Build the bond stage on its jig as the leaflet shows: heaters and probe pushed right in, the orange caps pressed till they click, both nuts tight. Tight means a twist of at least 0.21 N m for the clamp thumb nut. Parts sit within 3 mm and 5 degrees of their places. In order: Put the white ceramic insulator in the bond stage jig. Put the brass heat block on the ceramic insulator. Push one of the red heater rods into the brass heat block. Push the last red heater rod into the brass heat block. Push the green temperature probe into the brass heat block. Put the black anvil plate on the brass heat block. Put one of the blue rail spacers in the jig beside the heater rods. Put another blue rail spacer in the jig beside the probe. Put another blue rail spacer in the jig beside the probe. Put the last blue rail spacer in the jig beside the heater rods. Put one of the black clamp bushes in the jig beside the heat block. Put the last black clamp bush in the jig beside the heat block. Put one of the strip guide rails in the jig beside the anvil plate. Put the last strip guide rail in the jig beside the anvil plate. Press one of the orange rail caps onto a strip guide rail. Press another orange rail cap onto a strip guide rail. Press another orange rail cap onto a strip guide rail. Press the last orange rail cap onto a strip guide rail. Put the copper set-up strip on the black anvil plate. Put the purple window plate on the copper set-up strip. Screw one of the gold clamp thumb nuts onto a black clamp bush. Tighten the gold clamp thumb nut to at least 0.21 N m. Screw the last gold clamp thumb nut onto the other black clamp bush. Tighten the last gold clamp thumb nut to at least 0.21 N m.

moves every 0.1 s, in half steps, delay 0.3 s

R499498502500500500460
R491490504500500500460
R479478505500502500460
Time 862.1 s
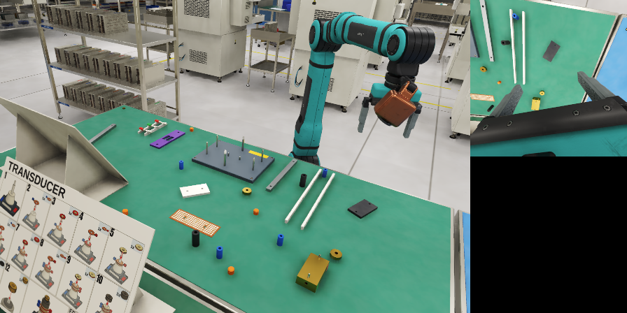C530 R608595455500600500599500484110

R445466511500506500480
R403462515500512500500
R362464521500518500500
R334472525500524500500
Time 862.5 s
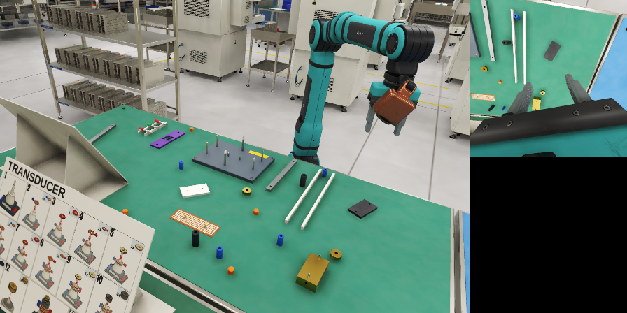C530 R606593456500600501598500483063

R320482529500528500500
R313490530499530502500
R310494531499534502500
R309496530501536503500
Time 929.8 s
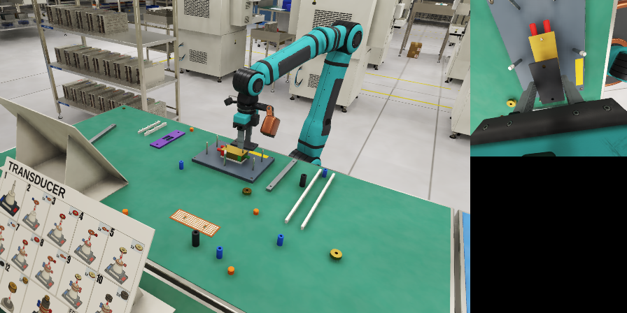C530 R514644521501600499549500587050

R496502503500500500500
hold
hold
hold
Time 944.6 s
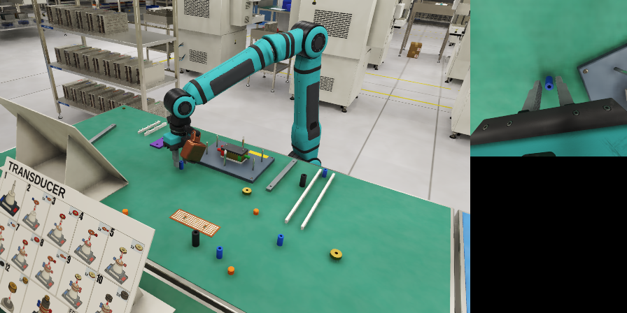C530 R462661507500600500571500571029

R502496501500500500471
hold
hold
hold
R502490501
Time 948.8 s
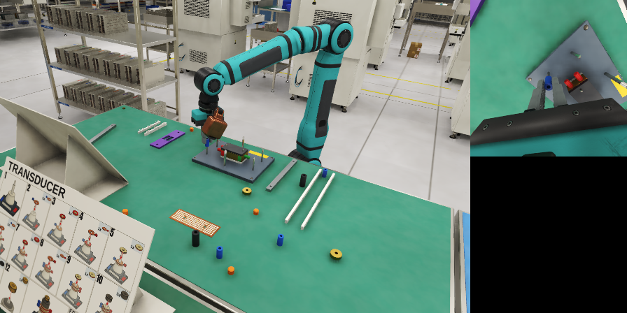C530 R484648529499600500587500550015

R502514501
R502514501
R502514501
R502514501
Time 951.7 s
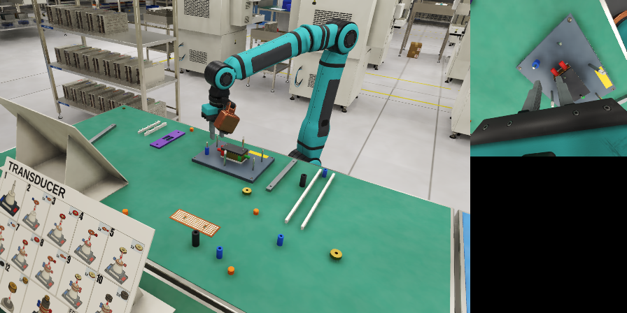C530 R499640525499600500584500554029

R678496466499472497500
R678498466498470499500
R676498465498470499500
R673500466499470497500
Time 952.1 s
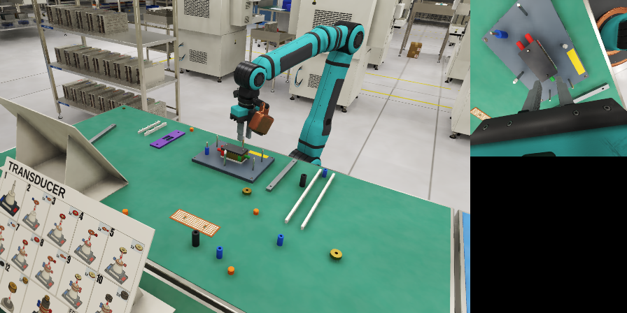C530 R525638520499600500576500565029

R669500466499472497500
R664504467499474497500
R659506467499476497500
R656512468499478497500
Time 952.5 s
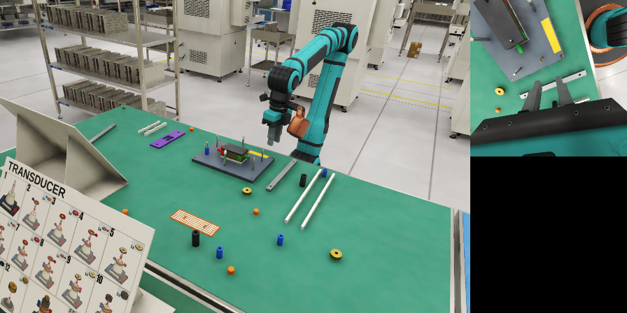C530 R551638514499600500565500576029

R652520468499480497500
R644534471499484497500
R630546473499486497500
R599550480
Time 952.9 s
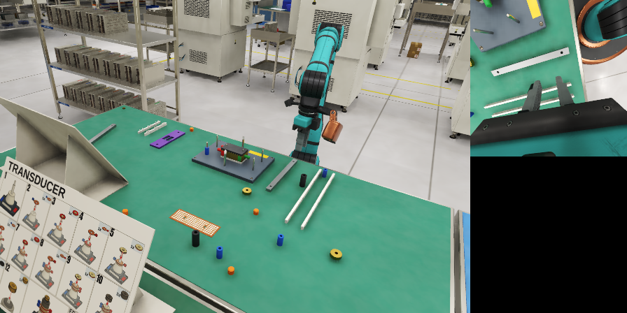C530 R574640509499600500555500583029

R564548487
R535536493
R517522497
hold
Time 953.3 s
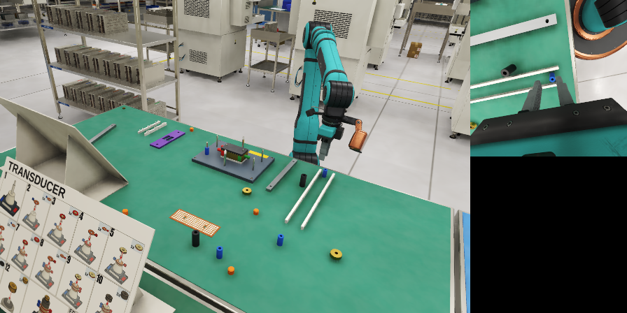C530 R591647506499600501550500586029

R504504502
hold
hold
hold
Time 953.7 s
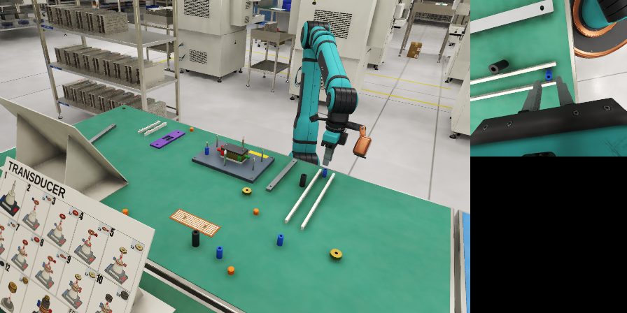C530 R593650505499600500550500586029

R500510500
R500522500
R501534498
R502538501
R502538501
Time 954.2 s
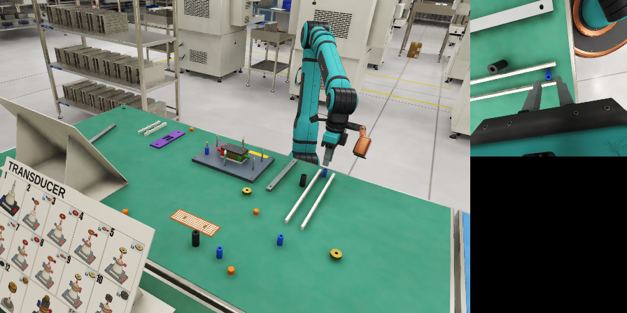C530 R593651505500600500550500586029

R501536503
R501530503
R500526500
hold
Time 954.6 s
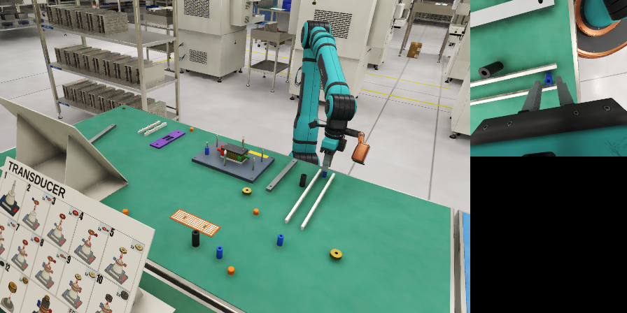C530 R593657505500600500550500586029

hold
hold
hold
R501498503498500499471
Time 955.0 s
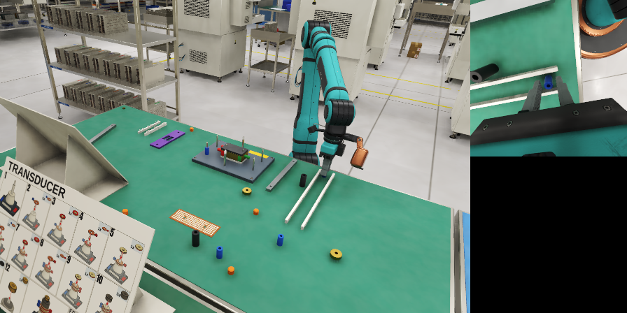C530 R593660505500600500550500586029

hold
hold
R499498502500500500500
R499496502
R499480502
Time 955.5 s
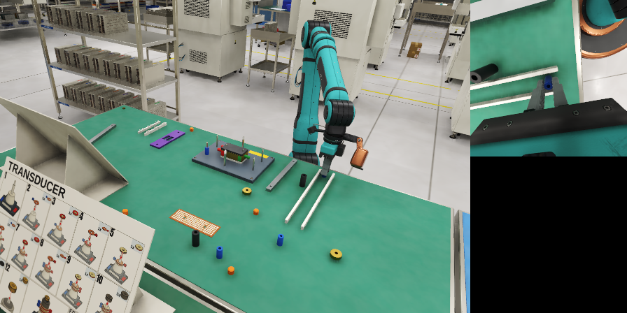C530 R593661505500600500550500586015

R496458503500504500500
R484422505500518500500
R463394511500538500500
R428386520500560500500
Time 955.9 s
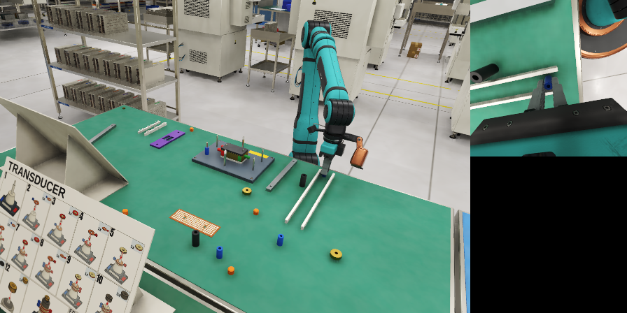C530 R593659505500600500551500586015

R394394530500576500500
R368422537500584500500
R355448540501588503500
R350472542501586503500
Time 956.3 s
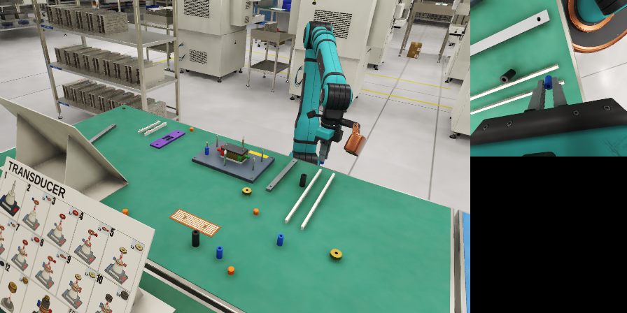C530 R584643507501600499570500571015

R350488542503582504500
R350500542501578503500
R350508542501568503500
R361516538501554503500
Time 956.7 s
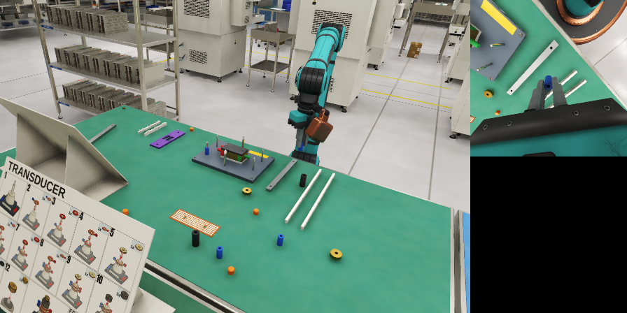C530 R563637512501600499594499534015

R388520532501536503500
R421522523
R455518514
R478514509
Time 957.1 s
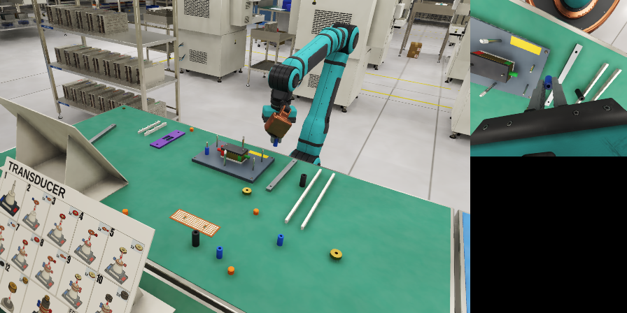C530 R542638518501600499600499503015

R491508504
hold
hold
hold
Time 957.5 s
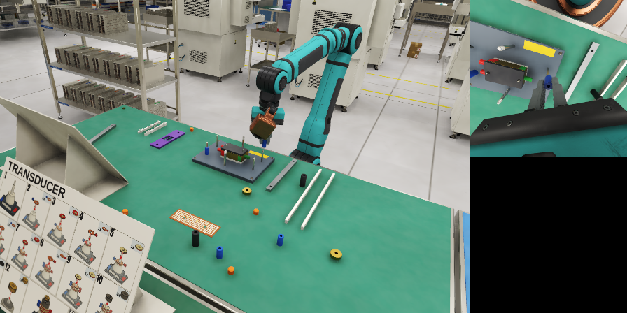C530 R536641519500600500600500499015

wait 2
R500500500
R500504500
R500508500
R500512500
R502514501
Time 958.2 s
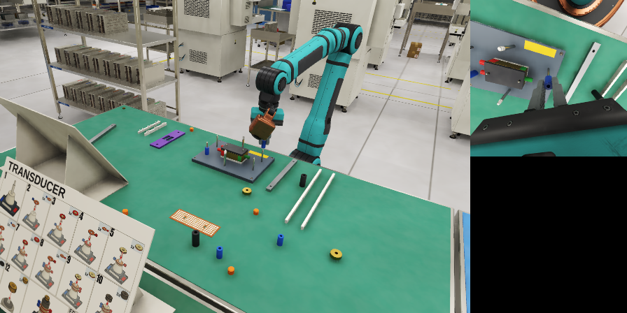C530 R536642519500600500600500499015

R502514501
R501514503
R501514503
R501518503
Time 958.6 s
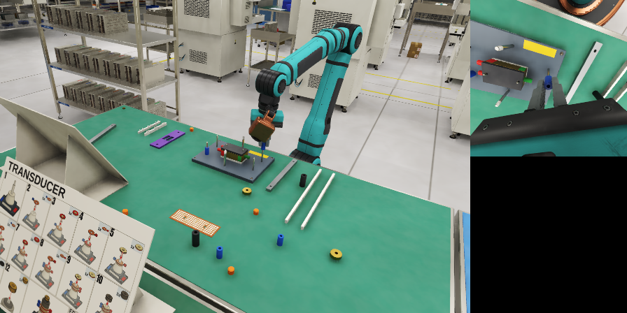C530 R536644519500600500600500499015

R501522503
R499520502
R499514502
R499514502
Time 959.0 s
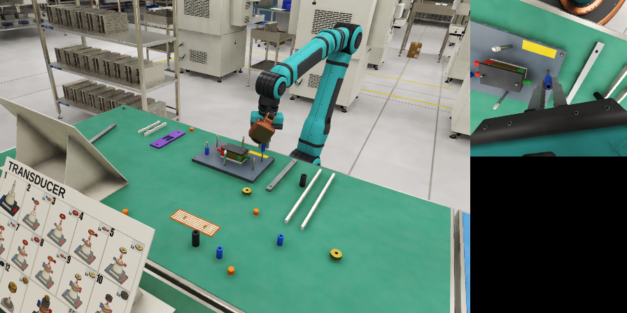C530 R536646519500600500600500499015

R502514501
R502514501
R502514501
R502514501
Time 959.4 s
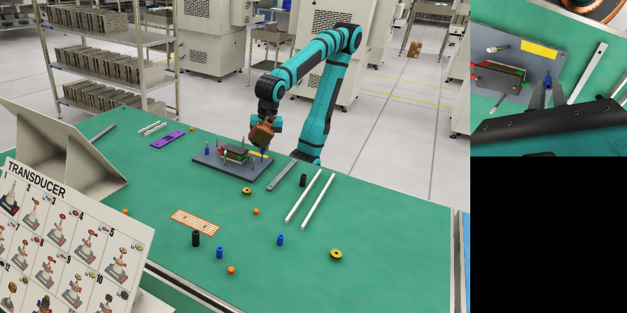C530 R536649519500600500600500499015

R499514502
R499514502
R499514502
R502514501
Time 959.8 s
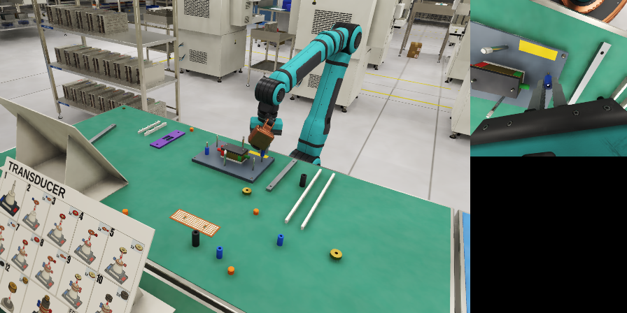C530 R536651519500600500600500499014

R502516501
R502516501
R502516501
R499516502
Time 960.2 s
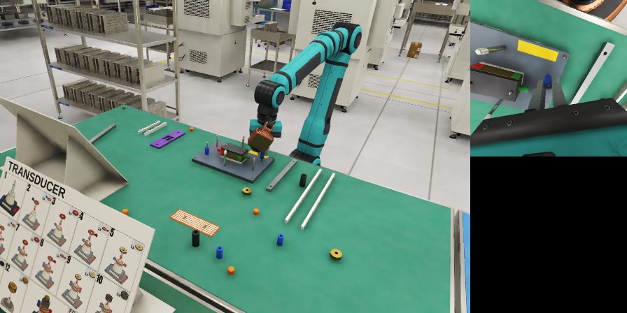C530 R536653519500600500600500499014

R499514502
R499510502
hold
R502502501
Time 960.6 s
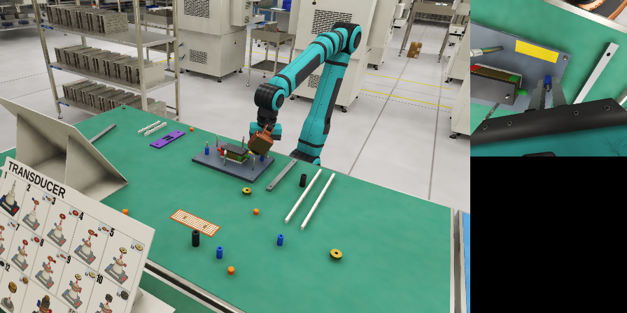C530 R536656519500600500600500499014

hold
hold
R502500501500500500515
hold
hold
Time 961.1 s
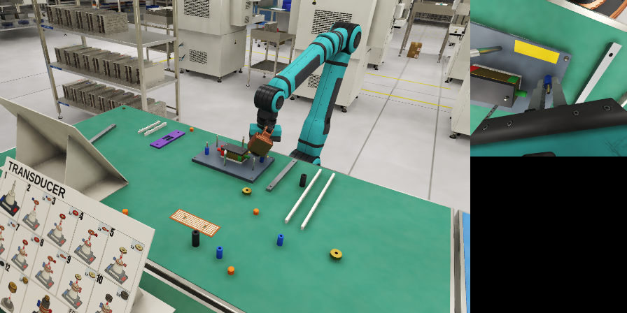C530 R536657519500600500600500499014

hold
R501490503
R499474502
R499452502
R500430500
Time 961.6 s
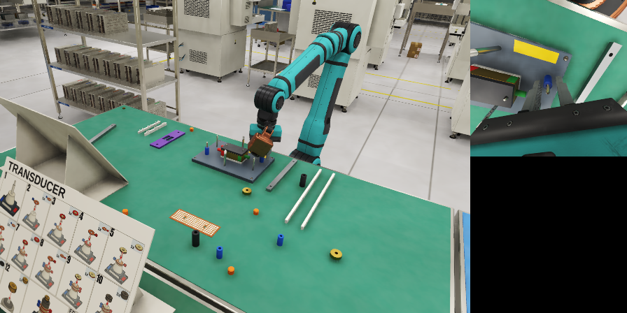C530 R536657519500600500600500499029

R501418489
R503422462
R505434427
R507452383
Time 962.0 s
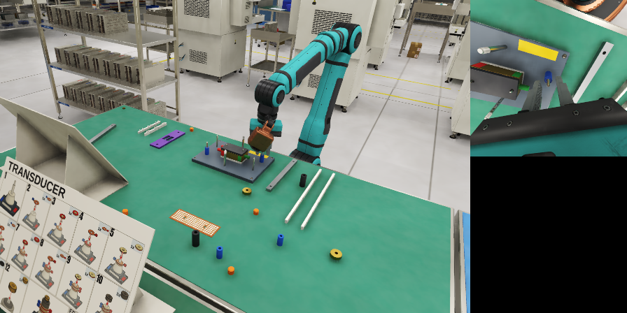C530 R536649519500600500600500499029

R509466351
R511478329
R513486321
R512492318
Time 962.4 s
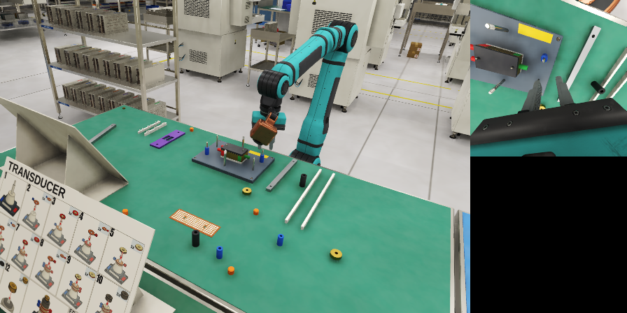C530 R537640505500600500600500499029

R513496317
R513498317
R513500317
R513502317
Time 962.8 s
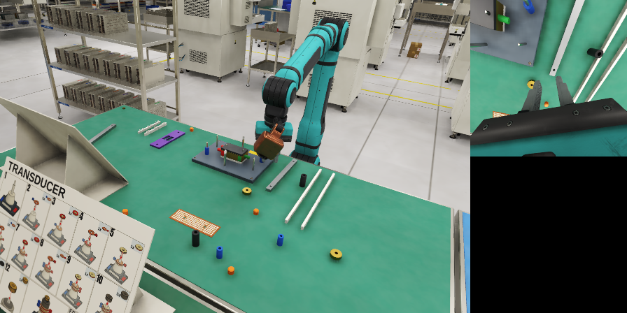C530 R538638478500600500600500499029

R513506317
R513514317
R512524323
R511538338
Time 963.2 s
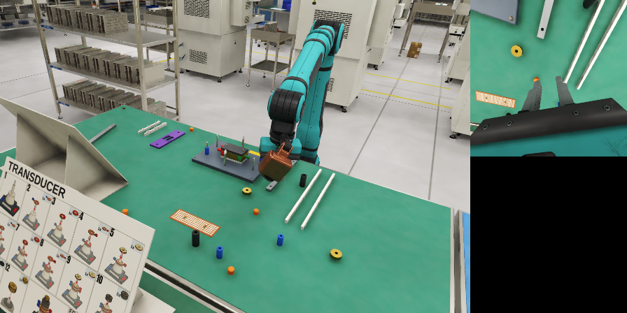C530 R540639450500600500600500499029

R509548366
R507552405
R503544444
R502530474
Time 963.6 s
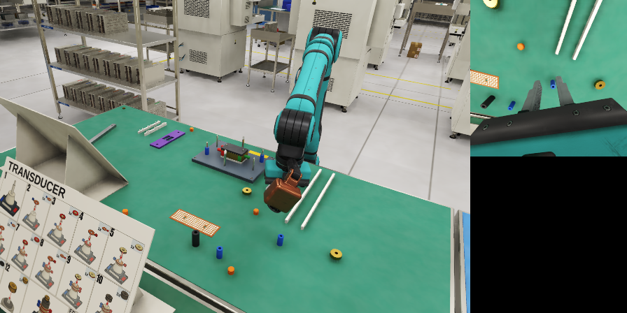C530 R542643424500600501600500499029

R501518489
hold
hold
hold
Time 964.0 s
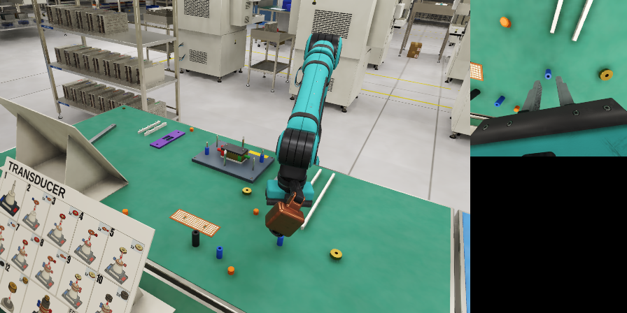C530 R542649417500600500600500499029

R501498503
hold
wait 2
R499510502
R498522504
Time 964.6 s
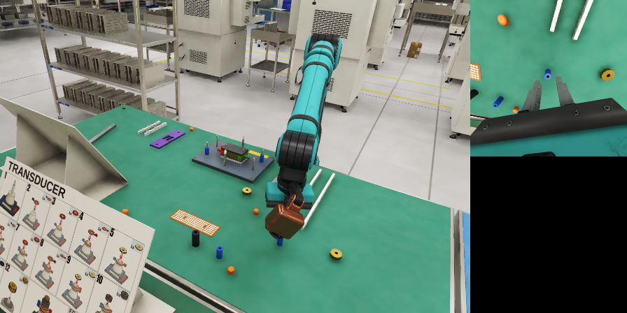C530 R542650417500600500600500499029

R498532504
R498536504500498500500
R501536503
R501534503
R502530501
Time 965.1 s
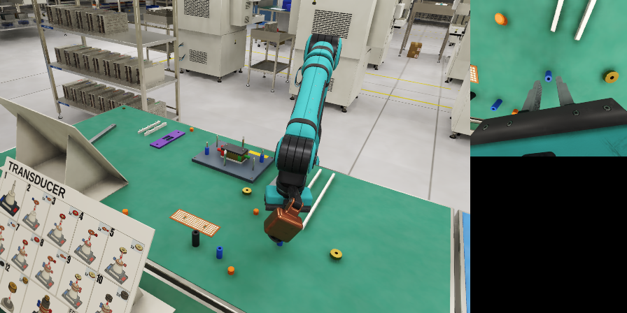C530 R542654417500600500600500500029

R502524501
R500516500
hold
hold
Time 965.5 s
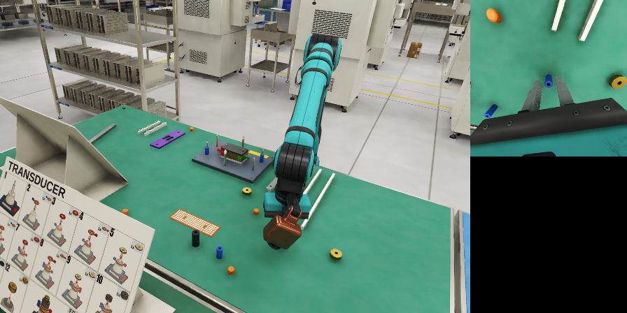C530 R542659417500600500600500500029

R501500503
hold
hold
R501496503500500500471
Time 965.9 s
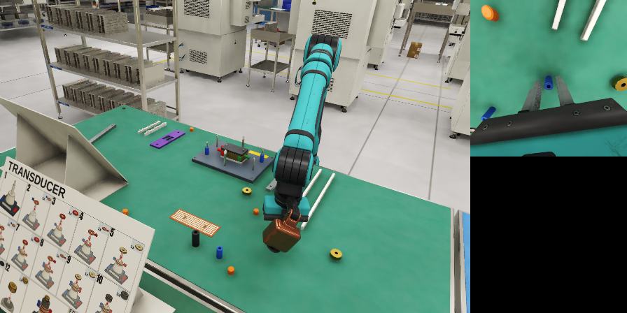C530 R541661417500600500600500500029

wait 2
R502498501
R502496501
R502480501
R499458506500502500500
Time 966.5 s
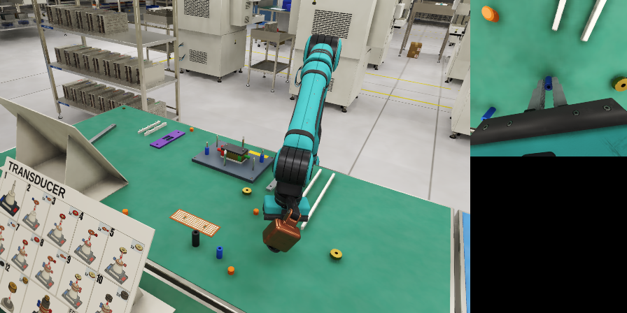C530 R541661418500600500600500500015

R497424523500506500500
R492398547500512500500
R486390587500520500500
R480398622500526500500
R476422651500530500500
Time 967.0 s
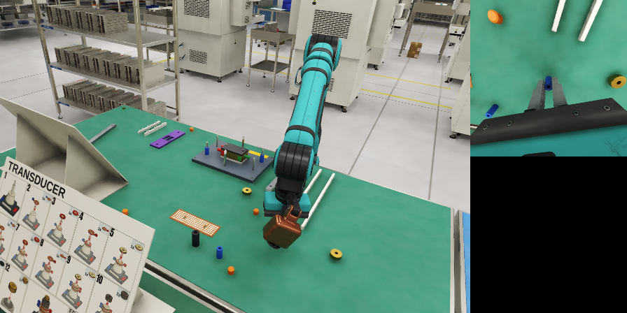C530 R541655419500600500600500499015

R475444668500532500500
R472466678502534501500
R472480683502536501500
R472490683502536501500
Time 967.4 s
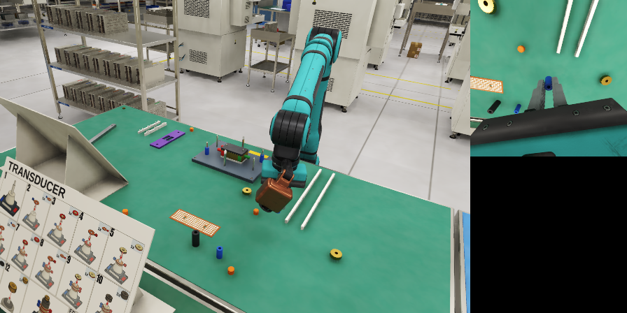C530 R538640436500600499599500486015

R471496684502536501500
R471500684502532501500
R470504682502530501500
R472510674502526501500
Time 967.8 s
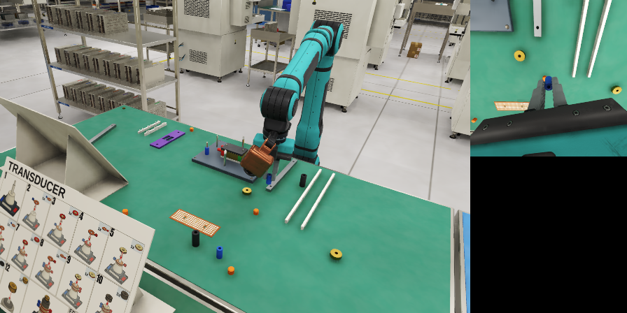C530 R534637463500600499595500468015

R475514657502520501500
R481518624502514501500
R488520588
R492516552
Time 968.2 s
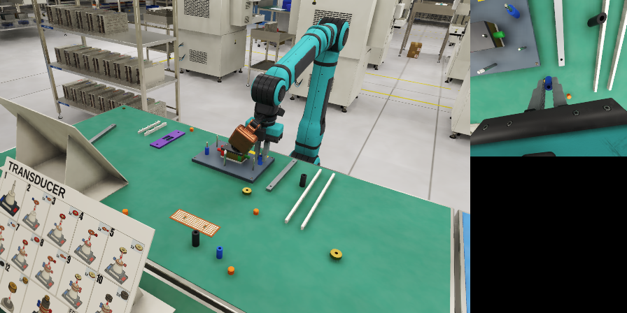C530 R529638490501600499589499454015

R496512527
hold
hold
R501500503
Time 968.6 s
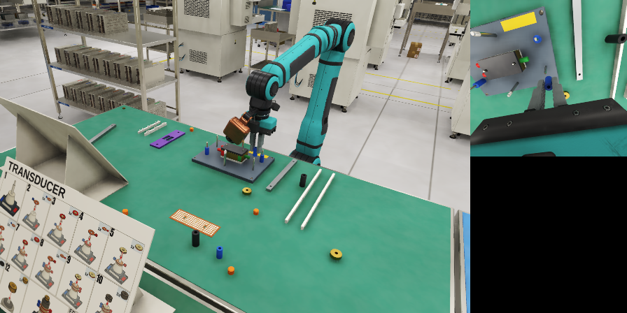C530 R527641503500600500586500449015

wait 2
R501500503
R501502503
R501504503
R501508503
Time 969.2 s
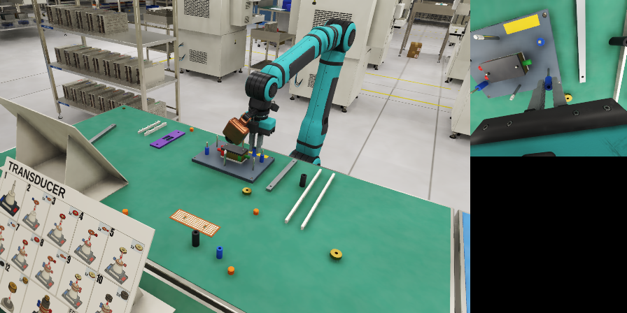C530 R527641504500600500586500450015

R500512500
R500514500
R500514500
R501514503
